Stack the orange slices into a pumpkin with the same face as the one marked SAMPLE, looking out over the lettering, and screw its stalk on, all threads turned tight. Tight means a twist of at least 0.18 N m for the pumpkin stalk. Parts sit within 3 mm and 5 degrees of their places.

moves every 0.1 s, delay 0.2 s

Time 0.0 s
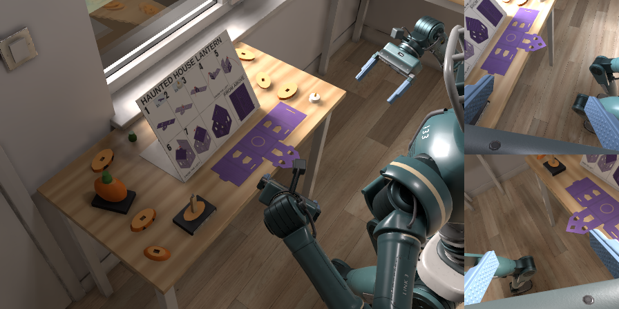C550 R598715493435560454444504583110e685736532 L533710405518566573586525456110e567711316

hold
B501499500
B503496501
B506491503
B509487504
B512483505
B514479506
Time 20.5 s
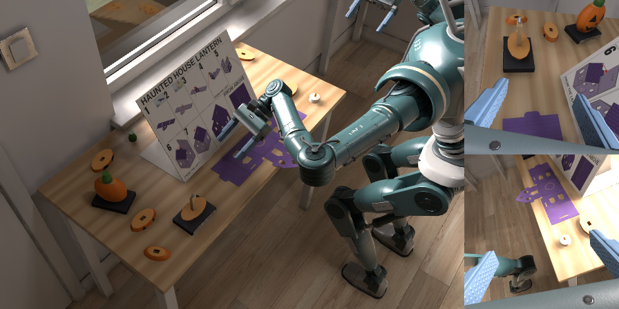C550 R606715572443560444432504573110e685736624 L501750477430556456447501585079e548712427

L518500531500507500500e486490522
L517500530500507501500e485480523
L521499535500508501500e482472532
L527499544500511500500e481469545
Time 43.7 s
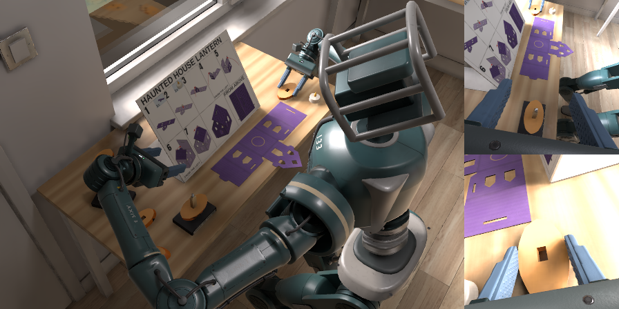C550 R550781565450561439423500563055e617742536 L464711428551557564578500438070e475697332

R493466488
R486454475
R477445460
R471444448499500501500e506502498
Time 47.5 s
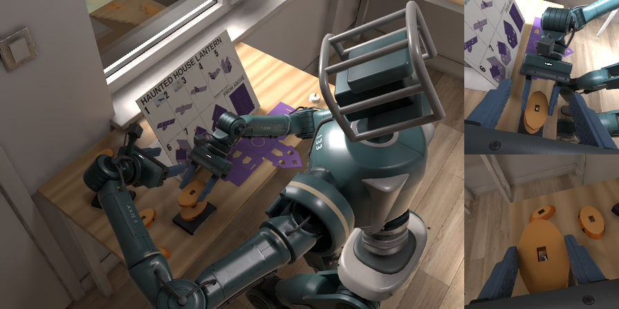C550 R472756432449559437422498562054e559755500 L464711428551557564578500438070e475697332

R500520501
R500522501
R500518500
R500512500
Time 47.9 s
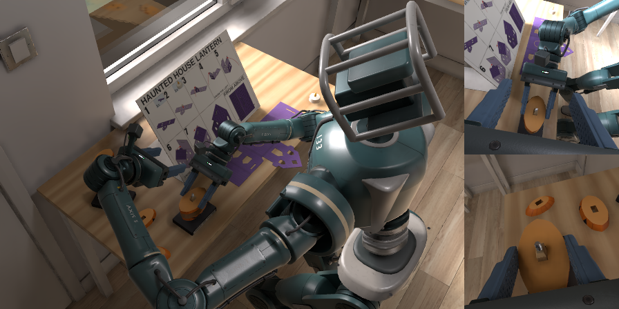C550 R472764432449559437422498562054e562758499 L464711428551557564578500438070e475697332

hold
hold
hold
R500501500500500500515
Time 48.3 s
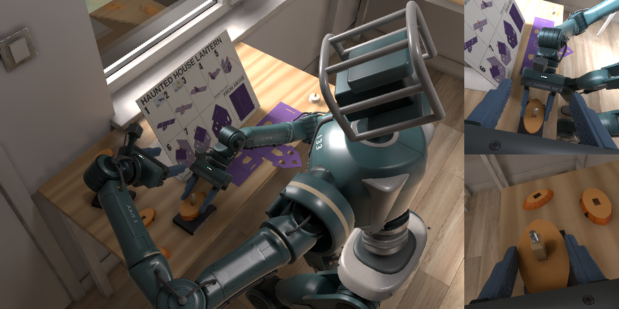C550 R472767432449559437422498562054e563759499 L464711428551557564578500438070e475697332

hold
hold
hold
hold
hold
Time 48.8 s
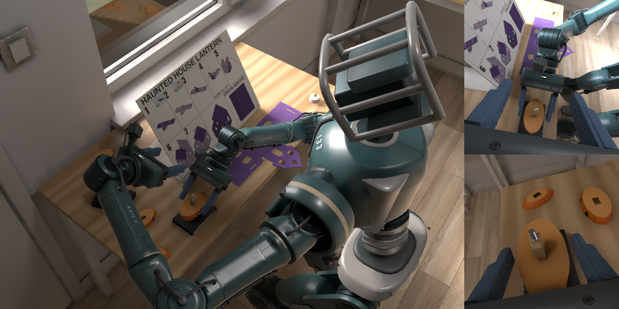C550 R472767432449559437422498562069e563759499 L464711428551557564578500438070e475697332

R506493510
R515484522
R527470542
R538460556499499500500e529493541
R543461564e537491543
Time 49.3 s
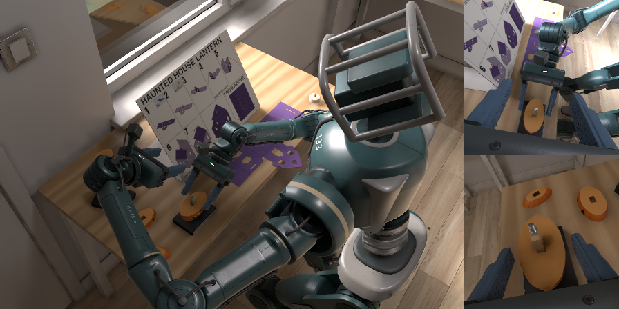C550 R476763438449559437422498562069e568758506 L463711428551557564578500438070e475697332

R544470564e542490540
R541483561499499500500e546491534
R539494557499498500500e548493527
R536499554e547493521
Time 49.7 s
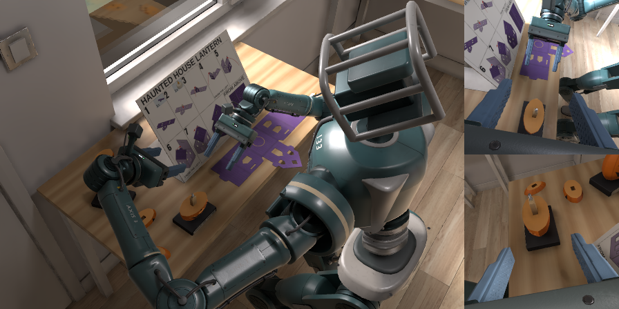C550 R494749464449558437422499562069e585755523 L464711428551557564578500438070e475697332

R533500549499499499500
R525500538
R517500525
R508501512
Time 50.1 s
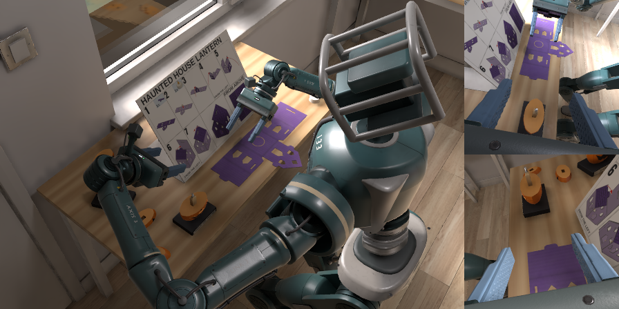C550 R508748485450558435421500561069e603751530 L464711428551557564578500438070e475697332

hold
hold
hold
hold
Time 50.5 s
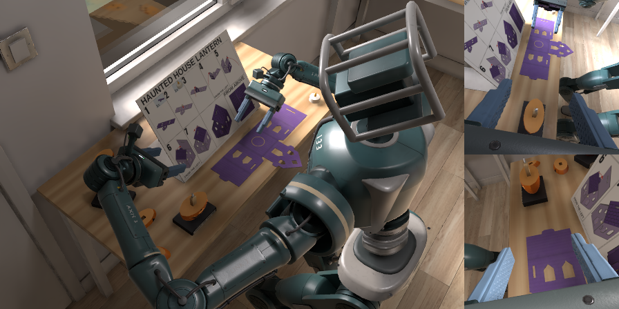C550 R512748489450558435421500561069e606751530 L464711428551557564578500438070e475697332

hold
B499502498
B498506495
B497510490
B496513486
B495517482
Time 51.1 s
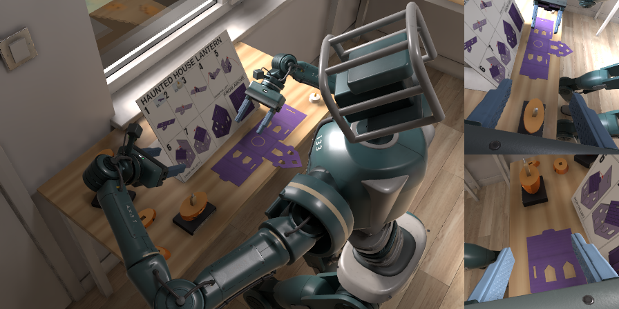C550 R512748488450558436421500562069e606751528 L463711428552557564577500437070e473697331

B494521479
B493524475
B492527472
B491530469
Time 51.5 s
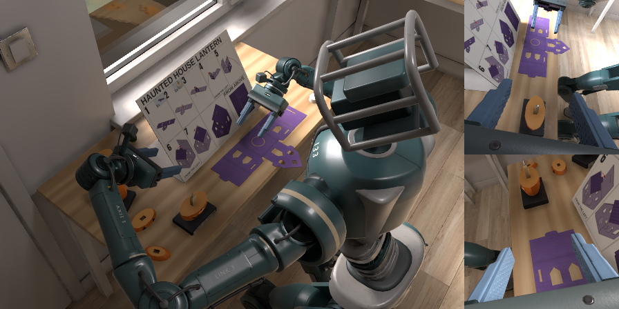C550 R513748484446558439425500566069e610751518 L461711427556557560573500432070e465697330

B490532467
B490534464
B489537462
B489539460
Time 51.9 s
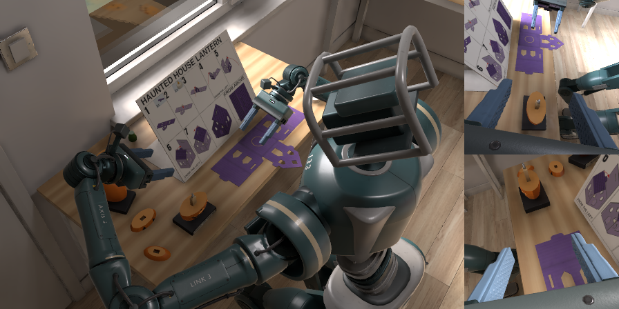C550 R515748478440558444432500573069e614751502 L457711426561557555566500425070e452697329

B489540459
B489540458
B488540458
B488540458
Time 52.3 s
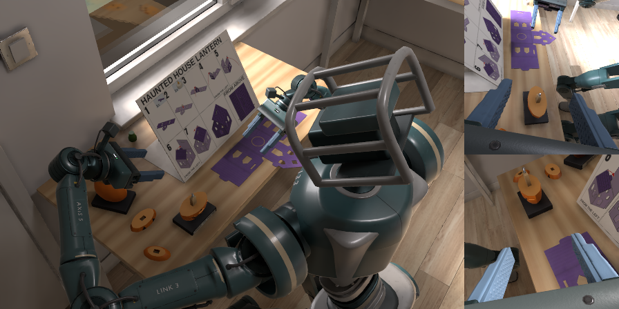C550 R515748470434558452441500581069e617751482 L452711425567557547557500418070e436697329

B488540459
B489540459
B489538460
B489537462
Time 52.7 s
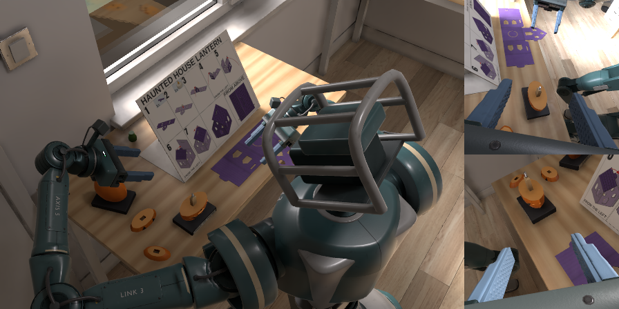C550 R515748461429558460452500587069e618751461 L447711424573557538547500412070e419697331

B490535464
B491533466
B491530469
B492527472
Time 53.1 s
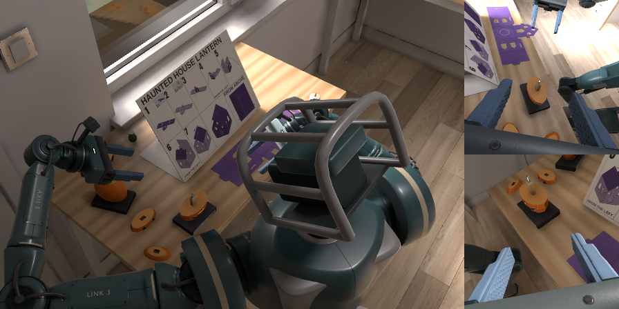C550 R514748454425558468461500592069e616751443 L442711424576557530537500407070e405697335

B492524475
B494520478
B495517482
B496513486
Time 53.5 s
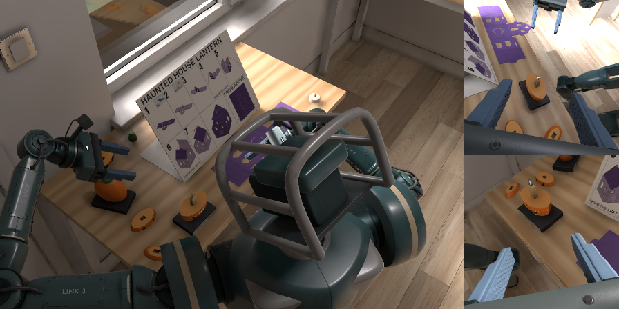C550 R513748449423558474468500595069e614751430 L439711425578557525530500405070e395697338

B497510490
B498506494
hold
hold
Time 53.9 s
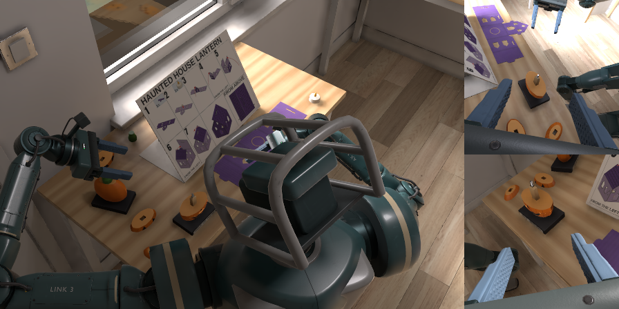C550 R513748447422558476471500596069e613751425 L438711425579557522527500404070e391697340

L489503507500496501520
L476507517499492503500
L461518533497485506500
L453531546496479508500
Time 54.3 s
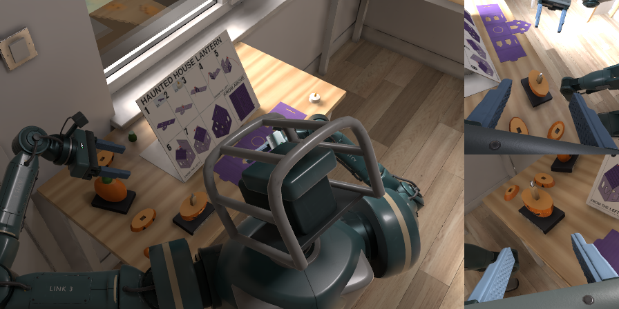C550 R513748447422558476471500596069e613751425 L433713428577558526532500405079e391697341

L453544556495475509500
L457553561494473509500e502500534
L461557563493472509500e505499541
L461557562493472508500e508502547
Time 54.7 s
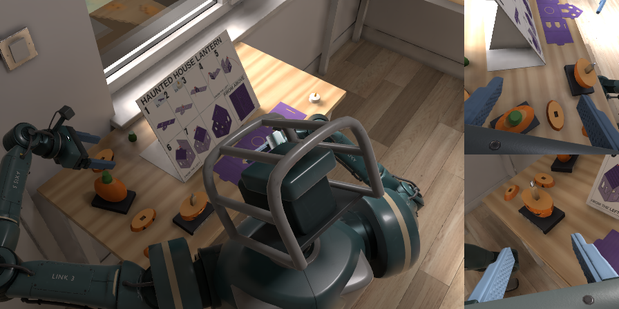C550 R513748447422558476471500596069e613750425 L415729450558569543561499421090e392697352

L461557561492473508500e514506554
L463556558492474506500e520510560
L470555547493478505500e522517554
L479550534495484504500e522521544
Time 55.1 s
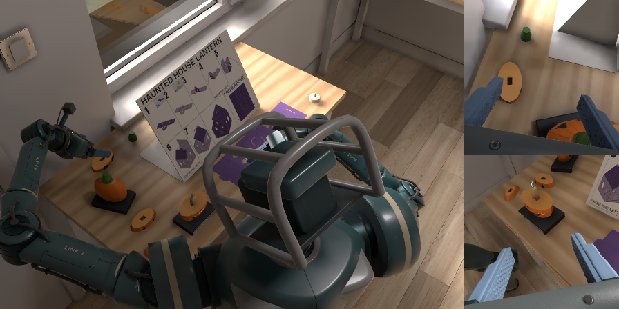C550 R513748447422558476471500596069e613751425 L400753475532580551586499449090e398699374

L488539518498491503500e515516526
L496525507e507511512
Re500499499 L499511501
L500505500500500500500
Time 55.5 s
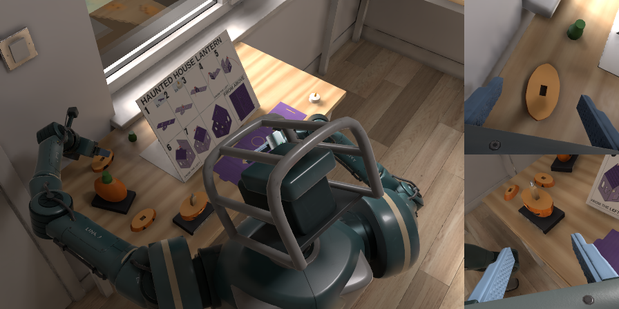C550 R513748447422558476471500596069e613750425 L394769484521583552593500462090e404706386

hold
hold
hold
hold
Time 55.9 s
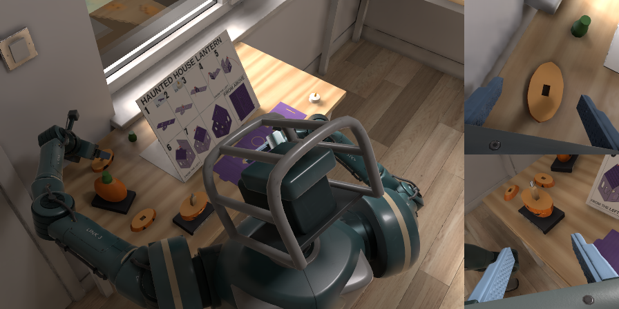C550 R513748447422558476471500596069e613751425 L394770484521583552592500462090e404707387

L501505502
L501512504
L502521508
L502526509
L503523508
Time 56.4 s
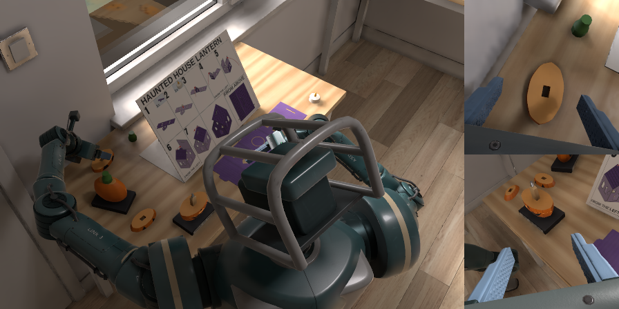C550 R513748447422558476471500596069e613751425 L394773486521583552592500462090e407710389

L501516506
L500508503
hold
hold
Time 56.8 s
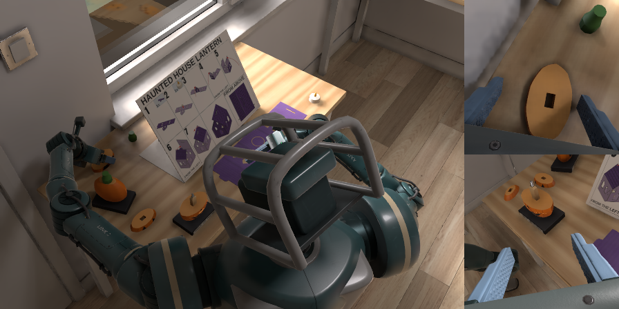C550 R513748447422558476471500596069e613751425 L395782489521583552592500462090e412716394

L500500500500500500460
L500500500500500500460
L500500500500500500460
L500500500500500500460
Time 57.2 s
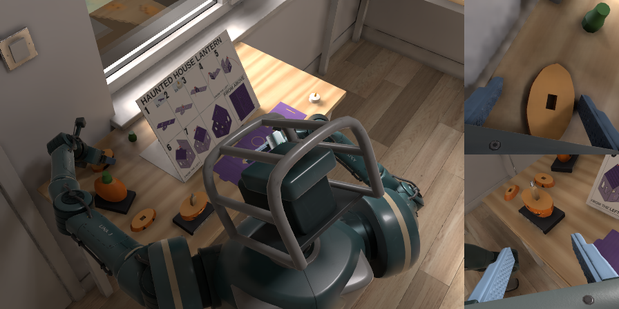C550 R513748447422558476471500596069e613751425 L395782489521583552592500462081e412716394

L500500500500500500460
L500500500500500500460
L500500500500500500460
L500500500500500500490
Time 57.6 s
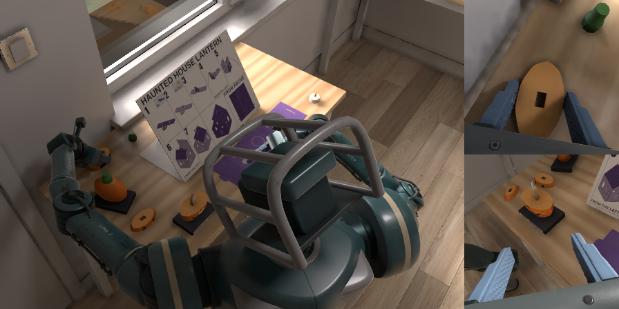C550 R513748447422558476471500596069e613751425 L395782489521583552592500462054e412716394

L500500500500500500490
L500500500500500500490
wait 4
L500492500
L500483500
L501468499
L505456497
